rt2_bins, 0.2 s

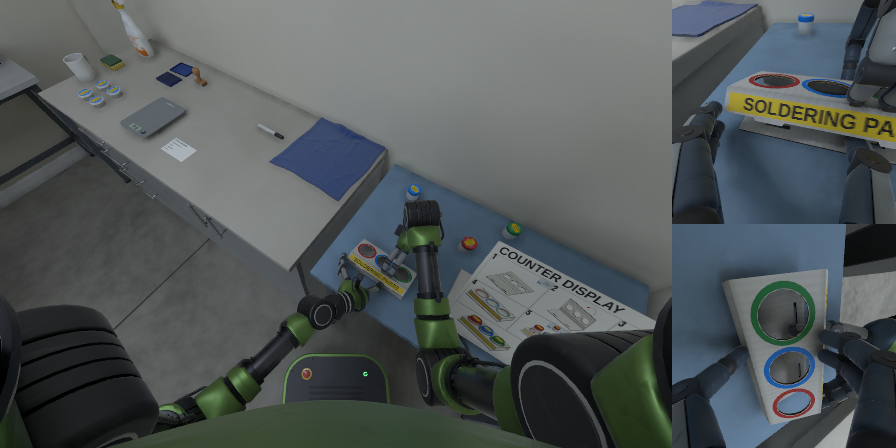R 419 -175 44, -38 31 -87, -68 55 49, 72, tips 0 -46 140, 12 43 142, -12 44 142. L 415 -86 24, 83 -33 -46, -43 -90 -13, 126, tips 0 75 146, 12 -74 147, -12 -74 147. Base. Camera 99 0 830, 51 0 -86, 0 -100 0

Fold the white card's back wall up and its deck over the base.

0 131 126 128 128 127 130 138 128 129 128 128 127 128 128 127 128 127 127 131 128 128 130 0 128 128 128 128 128 128 128 128 128 128 128 128
